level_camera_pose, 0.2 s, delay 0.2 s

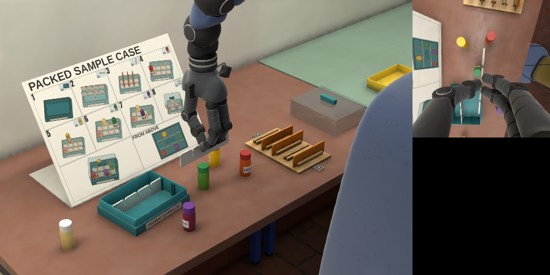R -15 777 1335, 0 100 0, 71 0 -70, 0, tips 0 -10 176, 15 10 177, -15 9 177. Camera 916, -1 50 87, 100 2 0
R496694584500600500571500430000t500500500i500500500m500500500

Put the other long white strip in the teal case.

R474698570500600500573500432000t500519490i500486493m500485493
